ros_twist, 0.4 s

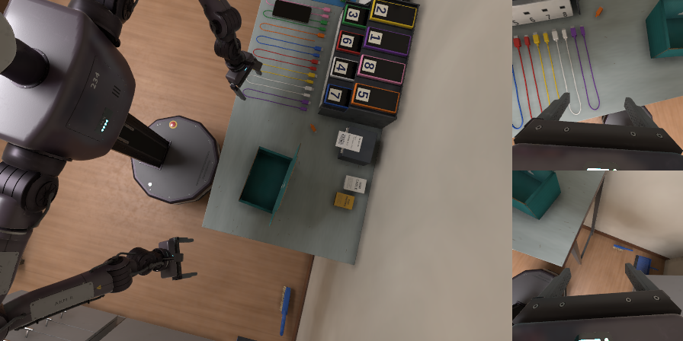R 391 -341 127, 51 10 -85, 47 -86 19, 102. L 380 307 117, 37 -9 -93, -21 -98 1, 102. Base. Camera 551 -105 1246, -4 11 -99, 94 33 -1

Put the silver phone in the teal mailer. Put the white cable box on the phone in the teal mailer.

right_twist: {linear: {x: -0.105, y: -0.148, z: 0.018}, angular: {x: -0.07, y: 0.13, z: 0.31}}
right_gripper: {position: 0.108}
left_twist: {linear: {x: -0.050, y: 0.053, z: 0.005}, angular: {x: -0.03, y: 0.11, z: -0.05}}
left_gripper: {position: 0.102}
cmd_vel: {linear: {x: 0.000, y: 0.000}, angular: {z: 0.000}}
